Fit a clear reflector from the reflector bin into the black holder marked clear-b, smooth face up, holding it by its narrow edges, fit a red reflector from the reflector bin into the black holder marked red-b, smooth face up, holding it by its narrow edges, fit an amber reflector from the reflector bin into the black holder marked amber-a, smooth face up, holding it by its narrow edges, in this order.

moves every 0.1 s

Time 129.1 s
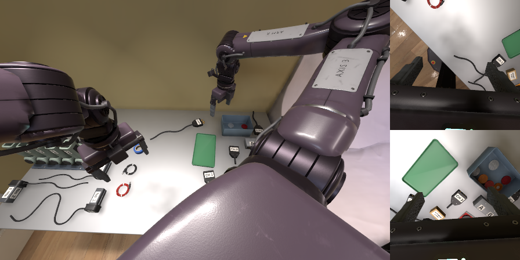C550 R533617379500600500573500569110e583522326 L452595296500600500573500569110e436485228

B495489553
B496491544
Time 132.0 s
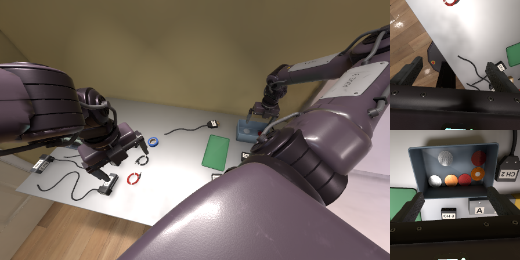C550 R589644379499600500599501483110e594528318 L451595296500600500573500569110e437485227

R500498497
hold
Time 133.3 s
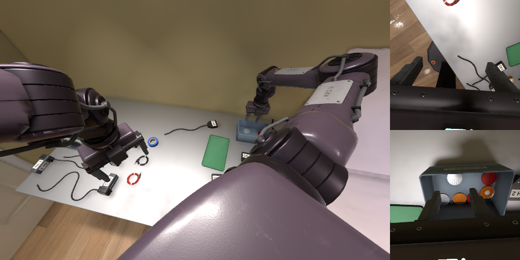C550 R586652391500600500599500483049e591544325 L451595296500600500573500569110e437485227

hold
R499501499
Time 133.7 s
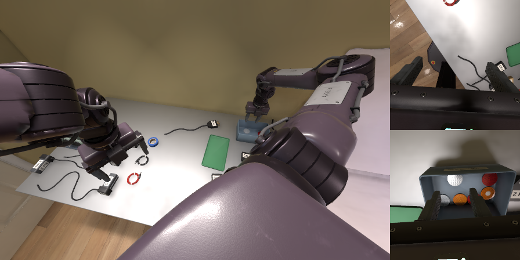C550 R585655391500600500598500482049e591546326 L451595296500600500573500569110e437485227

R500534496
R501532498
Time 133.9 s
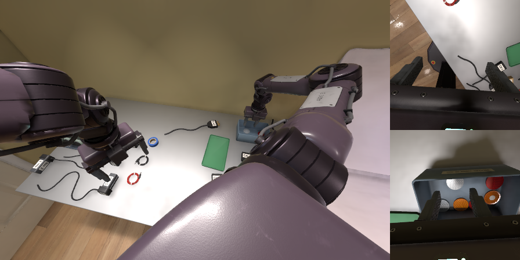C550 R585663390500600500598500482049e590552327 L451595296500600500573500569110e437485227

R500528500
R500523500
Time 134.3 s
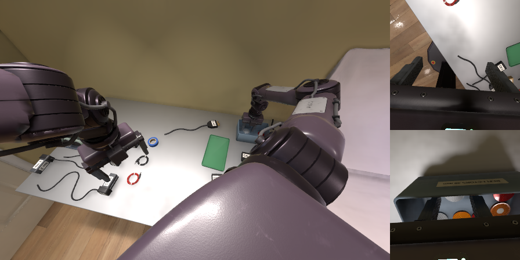C550 R585674391500600500598500482049e587562328 L451595296500600500573500569110e437485227

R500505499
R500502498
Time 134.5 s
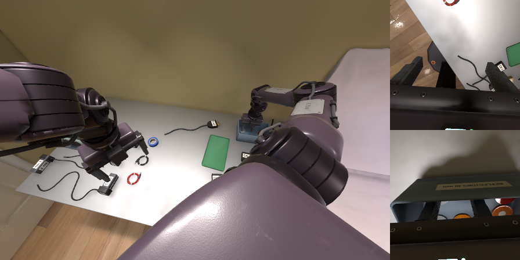C550 R585675391500600500598500482049e587564328 L451595296500600500573500569110e437485227

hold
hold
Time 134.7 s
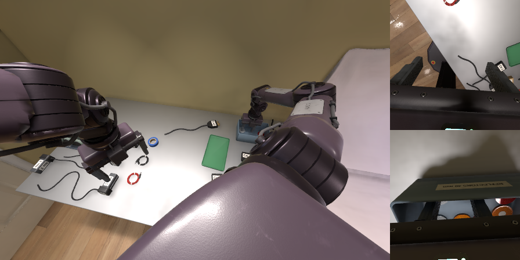C550 R586675392500600500598500482049e587564329 L451595296500600500573500569110e437485227

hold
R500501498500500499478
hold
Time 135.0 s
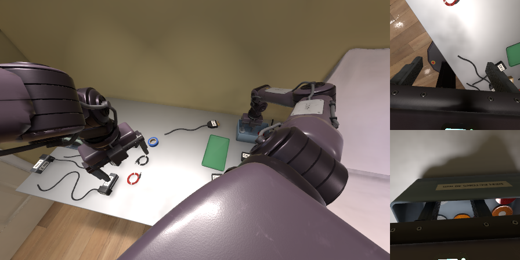C550 R586675391500600500598500482049e587564329 L451595296500600500573500569110e437485227

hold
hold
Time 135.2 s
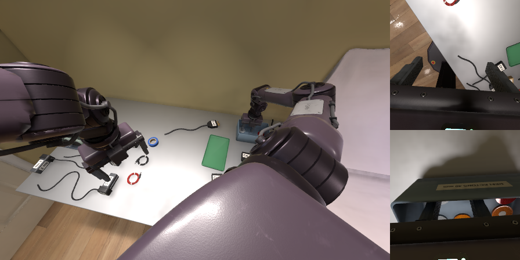C550 R585675392500600500598500482040e587564329 L451595296500600500573500569110e437485227

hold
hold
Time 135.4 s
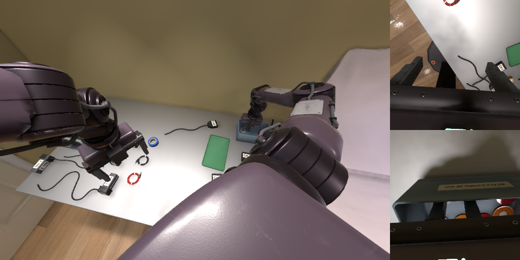C550 R585675392500600500598500482027e587564329 L452595296500600500573500569110e437485227

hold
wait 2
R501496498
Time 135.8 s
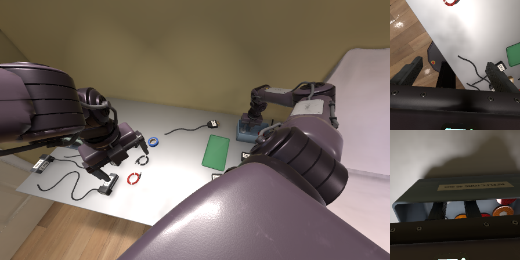C550 R585675392500600500598500482027e587564329 L452595296500600500573500569110e437485227

R499491498500500500519
R495488500500502500500
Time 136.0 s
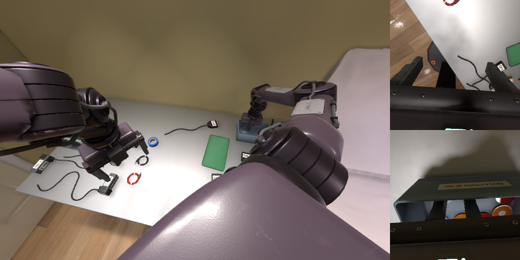C550 R585674391500600500598500482027e587563328 L451595296500600500573500569110e437485227

R491490500500503499500
R488496500
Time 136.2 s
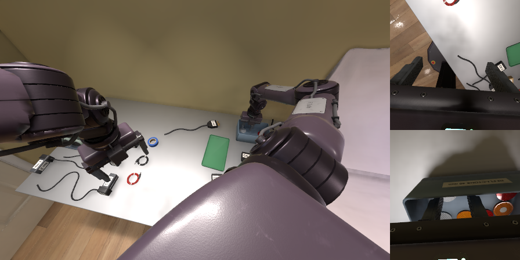C550 R584672392500600500598500480041e587562328 L451595296500600500573500569110e437485227

R488500500
R493501499
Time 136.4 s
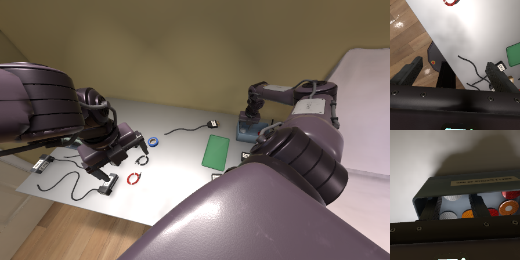C550 R581672392501600500598499480046e586563329 L451595296500600500573500569110e437485227

hold
hold
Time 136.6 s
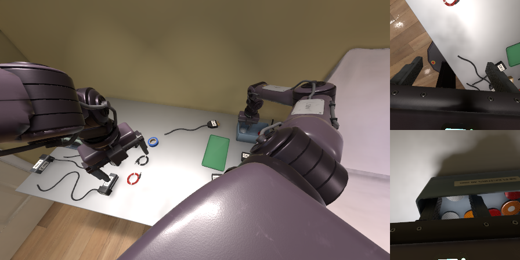C550 R580673392501600500598499480046e586564329 L451595296500600500573500569110e437485227

R500498498
hold
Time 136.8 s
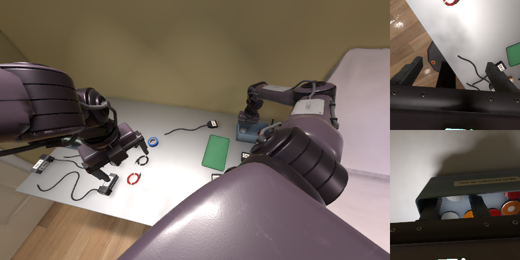C550 R580673393501600500598499480046e586564329 L451595296500600500573500569110e437485227

hold
R500504498
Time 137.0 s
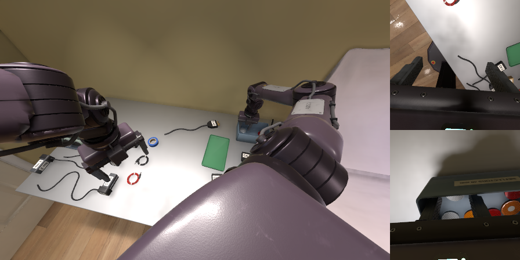C550 R580673393501600500598499480046e586564329 L451595296500600500573500569110e437485227

R500509498
R500508498501500501500
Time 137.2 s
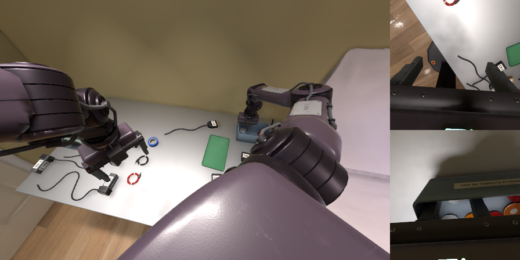C550 R580675393500600500598500480046e585565329 L451595296500600500573500569110e437485227

R500503498
R500500498
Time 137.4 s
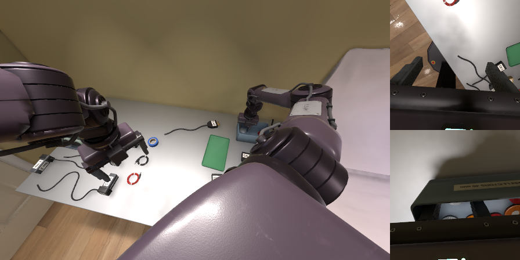C550 R580676393500600501598500479046e585566329 L451595296500600500573500569110e437485227

hold
hold
R500499498500500500480
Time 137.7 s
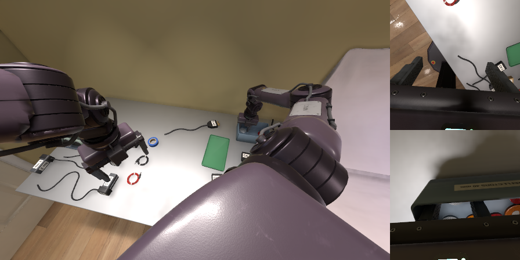C550 R580676393500600501598500480046e585566329 L451595296500600500573500569110e437485227

hold
hold
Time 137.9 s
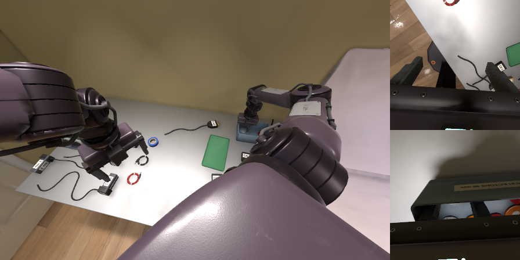C550 R580676393500600500598500480046e585566329 L451595296500600500573500569110e437485227

hold
hold
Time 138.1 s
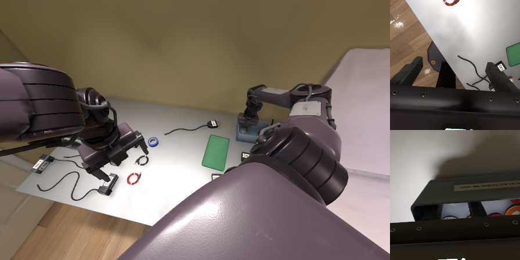C550 R580676393500600500598500480039e585566329 L451595296500600500573500569110e437485227

hold
hold
hold
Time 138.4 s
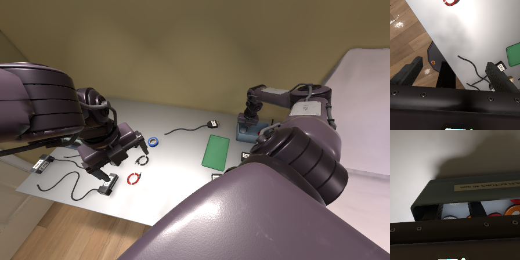C550 R580676393500600500598500480039e585566329 L451595296500600500573500569110e437485227

R501491497
R501482496
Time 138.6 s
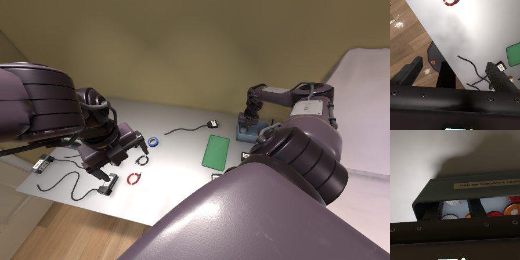C550 R580675392500600501598500479039e586565329 L451595296500600500573500569110e437485227

R501467495
R501455493
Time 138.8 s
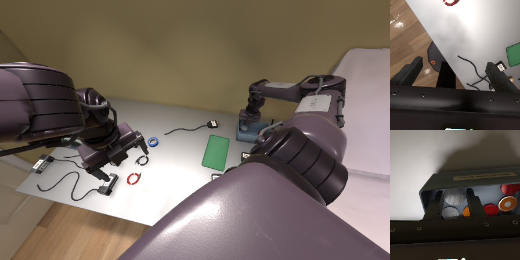C550 R580669392500600501598500479039e588559328 L451595296500600500573500569110e437485227

R503450491
R505454486500501500500
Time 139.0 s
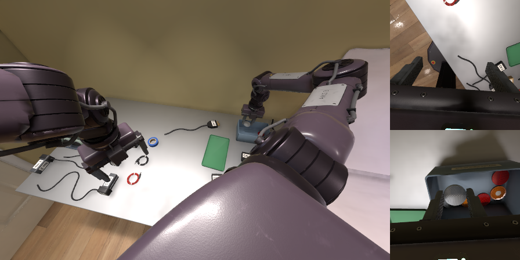C550 R581655390500600501598500479039e590548326 L451595296500600500573500569110e437485227

R511469473500502500500
R519485459500503500500
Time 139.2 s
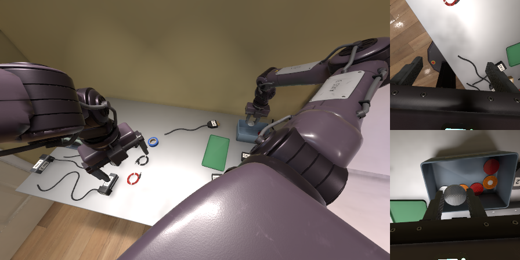C550 R584650383501600501597500478039e592536323 L451595296500600500573500569110e437485227

R524495449500504501500
R525499445500505501500
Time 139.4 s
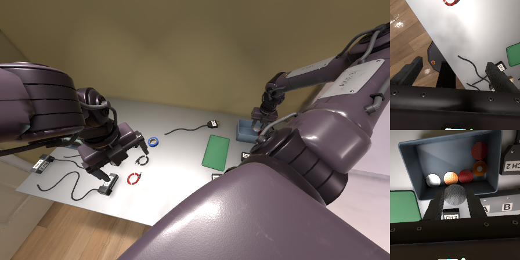C550 R590649372500600501597500474039e593527318 L451595296500600500573500569110e437485227

R525500444499505500500
R525500445499504500500
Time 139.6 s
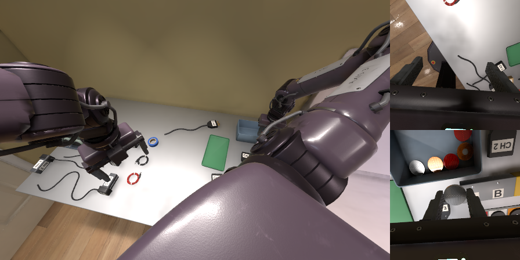C550 R593650363500600501596500471039e594521313 L451595296500600500573500569110e437485227

R525502446500504500500
R525506447500505500500
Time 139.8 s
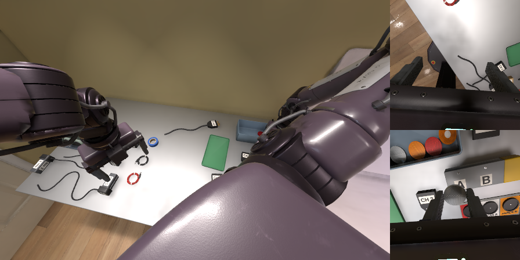C550 R600651348500600501594500467039e594516309 L451595296500600500573500569110e437485227

R524512448500505501500
R524518449500504500500
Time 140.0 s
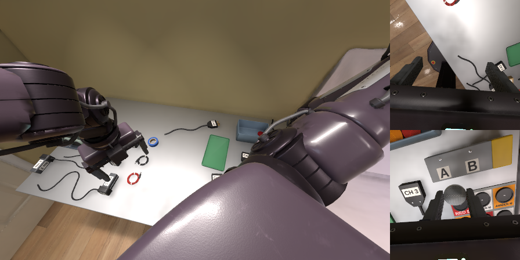C550 R606654337500600501593500464039e595515306 L451595296500600500573500569110e437485227

R523522449500504500500
R522522451500505500500
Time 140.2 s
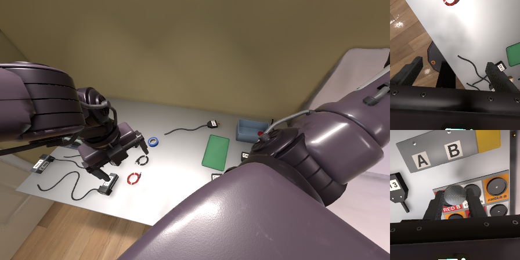C550 R611659326500600500592500461039e596516305 L451595296500600500573500569110e437485227

R518517461500504500500
R513511473500502500500
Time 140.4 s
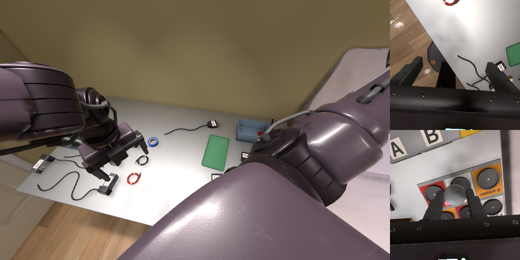C550 R614663318500600500591501458039e598519305 L451595296500600500573500569110e436485228

R507505485
hold
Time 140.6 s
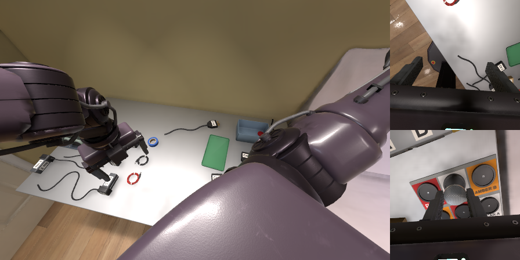C550 R615664316500600501591501458039e598520306 L451595296500600500573500569110e436485228

hold
hold
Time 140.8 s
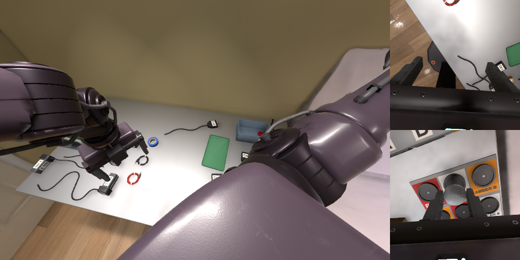C550 R615664316500600500591500458039e598520306 L451595296500600500573500569110e437485227

hold
R499513498496500502500
